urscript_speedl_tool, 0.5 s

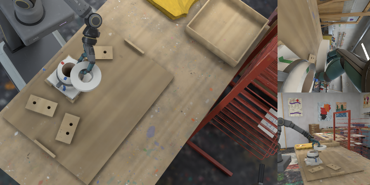R -57 1683 700, -56 71 -43, 49 -14 -86, 35, tips 12 14 104, 18 62 105, 3 62 105. Base. Camera 1847, 11 94 33, 99 -12 0

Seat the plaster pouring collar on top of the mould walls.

speedl(in_tool([-0.037, -0.100, 0.041, 0.12, -0.05, 0.18]), a=5)
rq_move(190)
set_thumb([0.000, 0.000, 0.000])
set_index([0.000, 0.000, 0.000])
set_middle([0.000, 0.000, 0.000])
set_base([0.000, 0.000, 0.000])
